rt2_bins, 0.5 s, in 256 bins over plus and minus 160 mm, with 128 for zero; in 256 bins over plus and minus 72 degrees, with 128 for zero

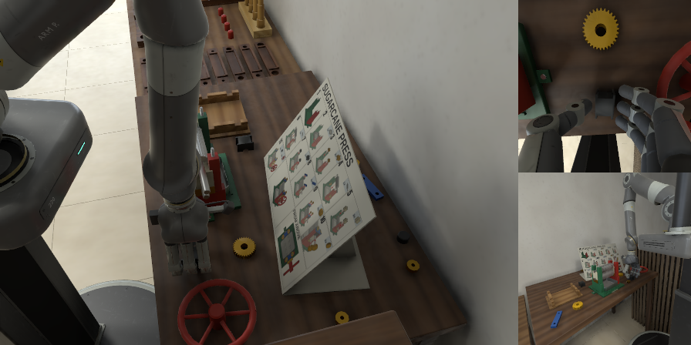R 337 75 37, 0 0 -100, 22 -98 0, 43, tips 0 -34 175, 30 32 178, 0 32 178, -30 32 178. Base. Camera 532 -427 845, -6 68 -73, 100 9 0

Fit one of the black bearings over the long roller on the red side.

0 128 128 128 128 128 128 200 128 134 128 128 123 128 128 123 128 128 123 128 128 128 128
